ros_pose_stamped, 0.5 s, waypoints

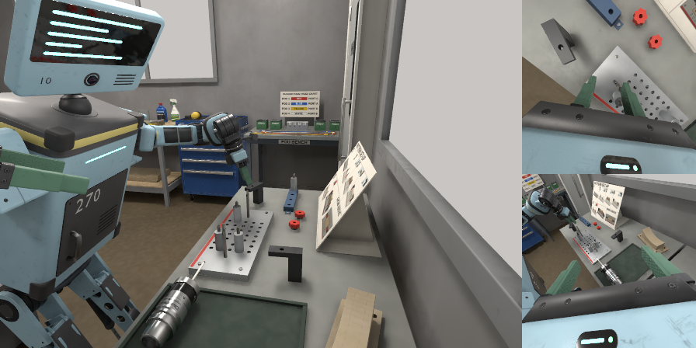R 332 -352 390, 56 71 -43, 79 -62 1, 110. L 472 294 160, 29 12 -95, 40 -92 0, 45. Base. Camera 641 -687 508, -11 94 -32, 99 11 -2
right_pose: {position: {x: 0.3324, y: -0.3521, z: 0.3900}, orientation: {x: -0.760, y: -0.373, z: -0.480, w: 0.231}}
right_gripper: {position: 0.1100}
left_pose: {position: {x: 0.4716, y: 0.2942, z: 0.1597}, orientation: {x: -0.967, y: -0.200, z: -0.155, w: 0.031}}
left_gripper: {position: 0.0452}
base: {forward: 0.0000, left: 0.0000, turn_left: 0.000}

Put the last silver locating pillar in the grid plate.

right_pose: {position: {x: 0.3325, y: -0.3522, z: 0.3900}, orientation: {x: -0.760, y: -0.373, z: -0.480, w: 0.231}}
left_pose: {position: {x: 0.5744, y: 0.4578, z: 0.1541}, orientation: {x: -0.937, y: -0.308, z: -0.160, w: 0.051}}
